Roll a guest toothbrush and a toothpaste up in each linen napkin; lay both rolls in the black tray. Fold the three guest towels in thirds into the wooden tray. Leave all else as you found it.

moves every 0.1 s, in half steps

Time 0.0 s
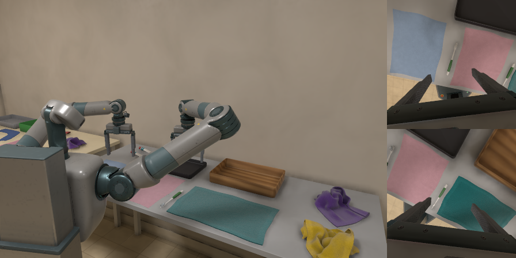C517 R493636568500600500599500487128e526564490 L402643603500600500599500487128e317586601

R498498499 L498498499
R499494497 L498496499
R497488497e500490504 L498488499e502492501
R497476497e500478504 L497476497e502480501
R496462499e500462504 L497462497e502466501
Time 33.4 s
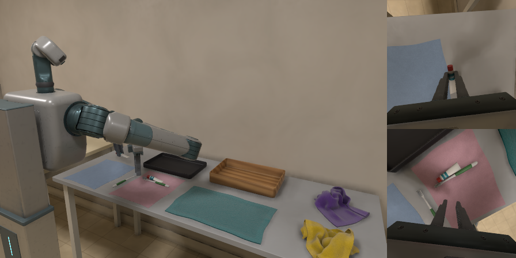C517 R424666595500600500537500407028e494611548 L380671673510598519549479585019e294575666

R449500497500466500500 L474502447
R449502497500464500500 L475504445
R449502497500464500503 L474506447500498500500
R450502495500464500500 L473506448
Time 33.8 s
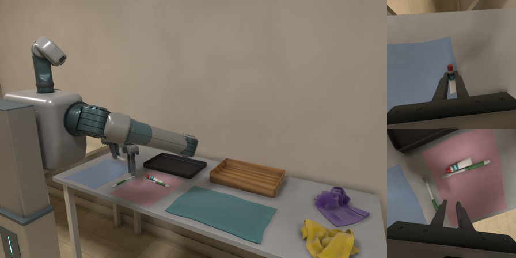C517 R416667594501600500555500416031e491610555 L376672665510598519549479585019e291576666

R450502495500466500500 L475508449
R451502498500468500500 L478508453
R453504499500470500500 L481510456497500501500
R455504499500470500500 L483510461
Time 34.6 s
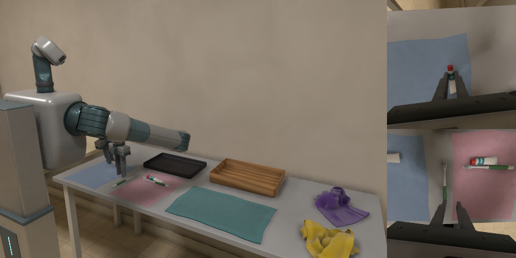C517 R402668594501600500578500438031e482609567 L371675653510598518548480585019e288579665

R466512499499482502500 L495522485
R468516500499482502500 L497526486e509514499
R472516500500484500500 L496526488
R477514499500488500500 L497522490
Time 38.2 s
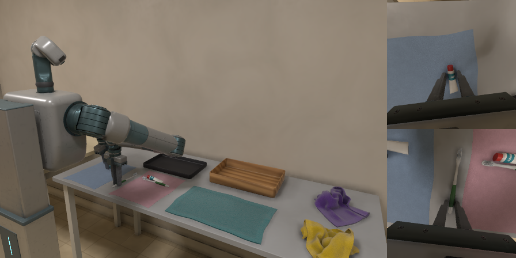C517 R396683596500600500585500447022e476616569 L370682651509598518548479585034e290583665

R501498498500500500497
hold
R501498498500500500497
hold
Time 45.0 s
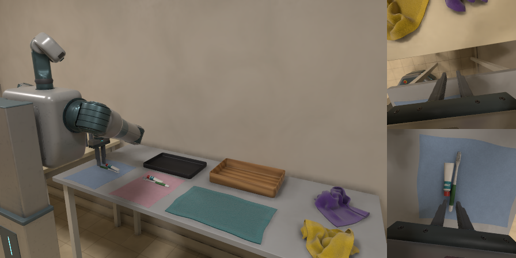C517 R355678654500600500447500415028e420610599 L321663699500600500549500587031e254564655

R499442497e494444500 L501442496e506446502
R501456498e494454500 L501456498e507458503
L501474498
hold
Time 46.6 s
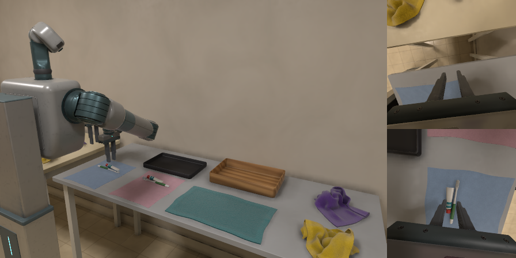C517 R376669646500600500447500415031e440603593 L336657690500600500549500587034e261558659

R608492455e596506452 L582508451e564504523
R613492452500500500503 L584508450e567500522
R616494451 L588510447
R619494450 L589508445
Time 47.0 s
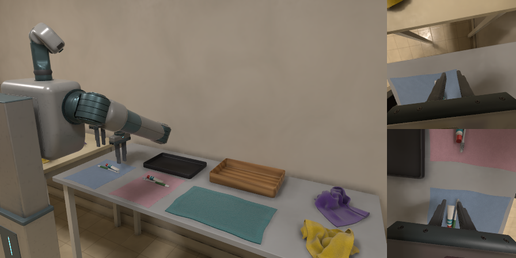C517 R394668639500600500447500415034e457604585 L349658683500600500550500586034e271558662

R618492452 L589508445
R616492451 L589510445500502500500
R612494452 L588510447
R608494455 L588510447
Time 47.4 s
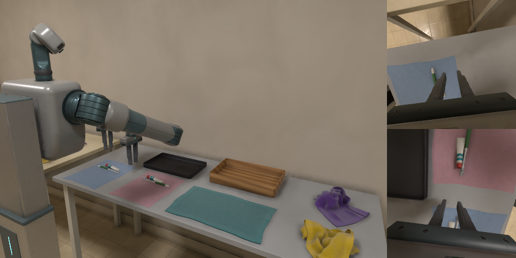C517 R413667631500600500448500415034e472603574 L363660674500600500551500586034e284560665

R603496457 L584510450
R597496461 L582512451
R592498463 L579512452e585510503
R589500464 L582514451e588512500
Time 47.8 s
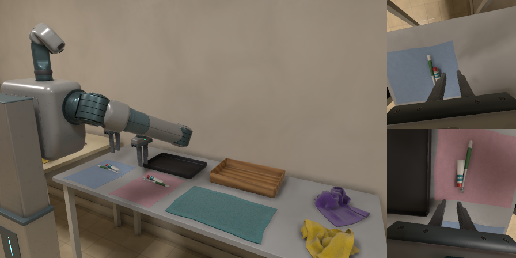C517 R428667626500600500447500415034e484601563 L377662667500600500551500586034e296562666

R591504465 L585514448500502500500
R594506464 L590518445
R596510463 L596518443
R598510464 L600520443
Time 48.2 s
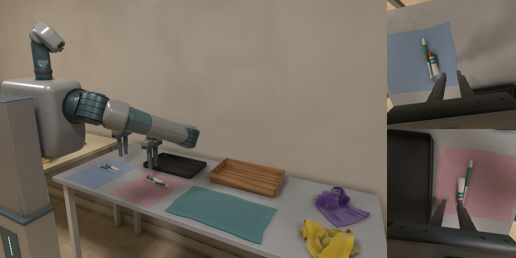C517 R443668620500600500448500415034e492598552 L391665659499600500552501586034e311565665

R598512464 L602522439
R598514464 L604522438
R596514465 L602524439501502498500
R593516466 L599524440
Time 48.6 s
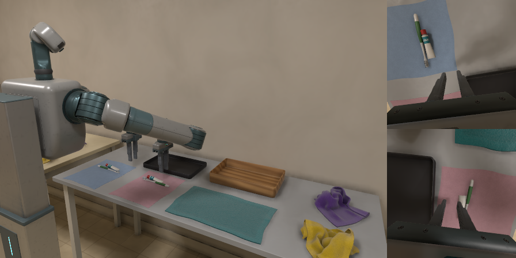C517 R459671615500600500448500415034e499596541 L408670649499600500552501585034e328569662

R588516468 L596522443
R583516470 L590520445e598522459
R578514473 L583520449e587522459
R568512475 L574518454
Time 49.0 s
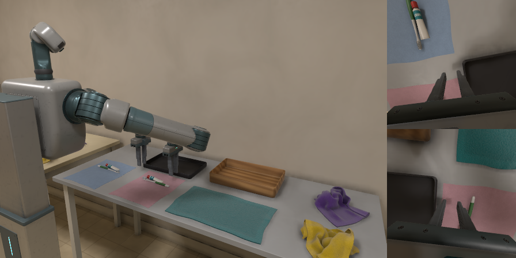C517 R473674610500600500448500415034e503594532 L423673641499600500552501585034e344573656

R557510480 L562516462
R548508482 L553512469
R535504488 L539508477
R523502490 L526504482
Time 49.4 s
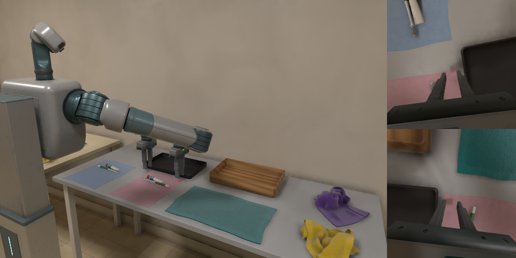C517 R481676608500600500447500415034e504593527 L432676636499600500552501585034e353576651

R511500494 L514502491
hold
hold
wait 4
R496496500 L494496500
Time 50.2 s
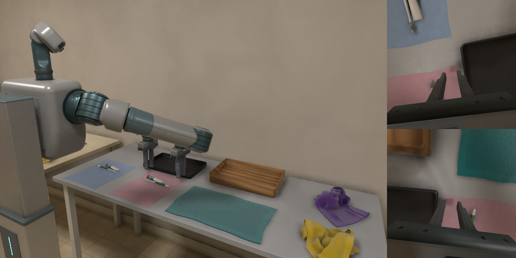C517 R482676607500600500447500415034e505593526 L433676635500600500552500585034e355577649

hold
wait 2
L498498499
hold
hold
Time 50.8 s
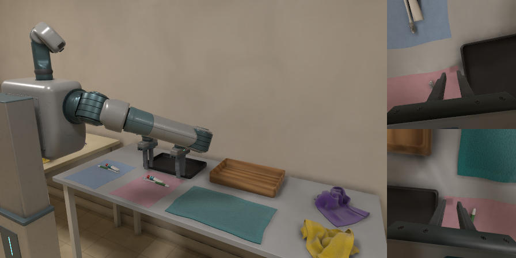C517 R482676607500600500447500415034e505593526 L433676635500600500552500585034e355577650

R497502501 L496502499
R497506501 L496506499
R496512500 L498512499
R496516499 L498518499
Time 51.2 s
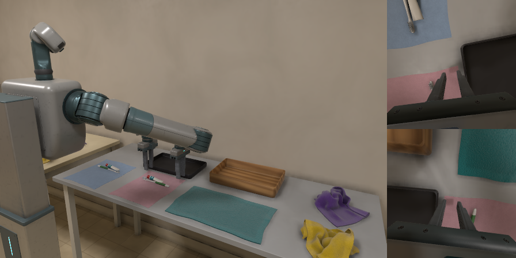C517 R482677607500600500447500415034e504593527 L433677635500600500552500585034e355577649

R496522499 L498522499
R496524499 L498524499
R496526500 L498526499
R496522500 L496524499
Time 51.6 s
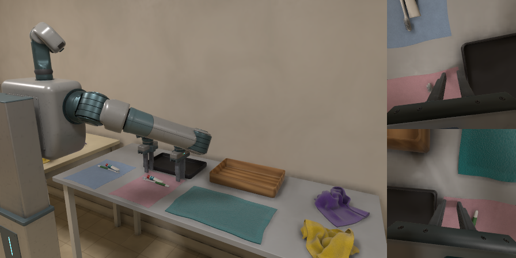C517 R482681608500600500447500415034e504595527 L433681635500600500552500585034e355580648

R497518501 L496518499
R498512499 L496512499
L498508499
R496502499
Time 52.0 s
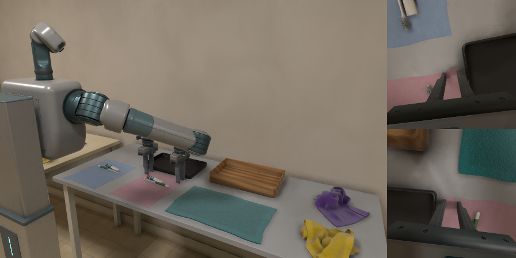C517 R482684608500600500447500415034e503597527 L433684635500600500552500585034e356582648

hold
hold
R497500497500500500494 L495500496500500500494
R496500494500500500490 L494500493500500500490
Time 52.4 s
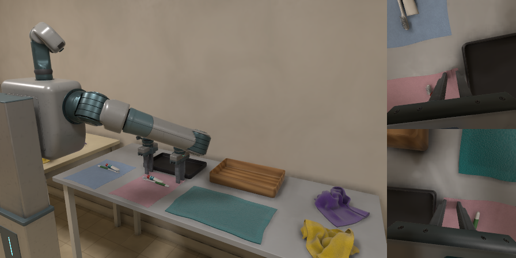C517 R481684608500600500447500415025e503597527 L433684635500600500552500585024e356582648

R495500491 L493502491
R495500491500500500496 L495502491500500500496
R495500491 L495502491
R495500491500500500496 L494502493500500500496
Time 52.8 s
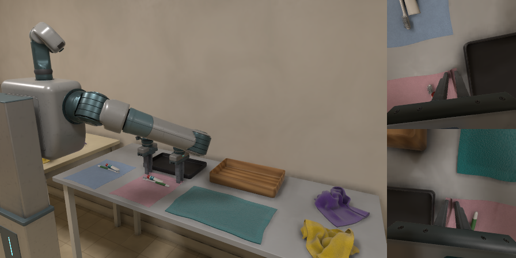C517 R481684607500600500448500415016e503597527 L433684634500600500552500585016e356582648

R494500493 L494502493
R494500493500502500495 L494502493500500500495
R494500493 L492502493
R495500491500500500497 L492502493500500500497
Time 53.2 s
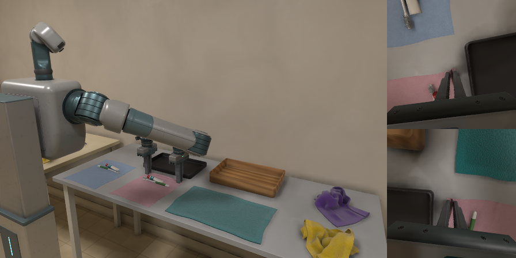C517 R480684606500600500447500415007e503597526 L432684633500600500552500585007e355582648

L492502493
R495500491500500500497 L494502493500500500497
L494502493
R494500493500500500505 L494502493500500500505
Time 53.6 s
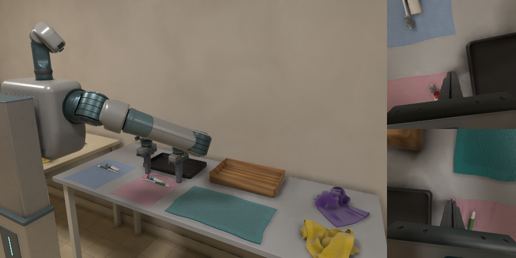C517 R480684605500600501447500415002e504597525 L432684632500600501553500585002e355582648

hold
hold
hold
L497502497498500499495
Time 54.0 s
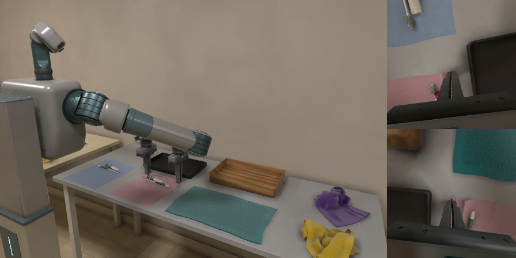C517 R480684604500600501447500415004e504597525 L431684632500600501553499585004e355582648

R499500497500500500495
L495502496
hold
hold
hold
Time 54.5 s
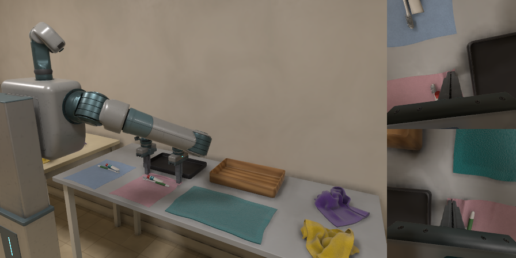C517 R480684604500600501447500415002e504597524 L431684632500600500553500585002e355582648

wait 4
R497492497 L495492496502500501500
R494482493501500498500 L494484493
R493470491503500497500 L493472491505500498500
R492462488506500496500 L492464488506500496500
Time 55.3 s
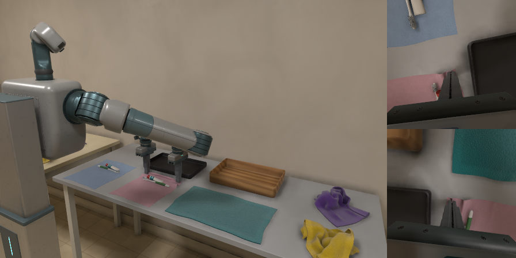C517 R479681603501600501447502415002e504596524 L431681631500600502553498585002e355581649

R491462486508500497500 L489462485508500497500
R490468483509500495500 L490466483508500497500
R488472482510500496500 L488472480509500495500
R488478480510500496500 L488476480509500493500
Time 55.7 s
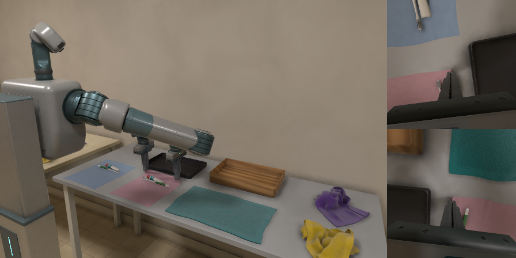C517 R478676601503600507447507415002e506594519 L430676628503600506553493585002e354576650

R487480480511500494500 L487482480511500494500
R485486477511500494500 L485486477511500494500
R485490477512500492500 L484492476513500494500
R485496477514500493500 L485496477514500493500
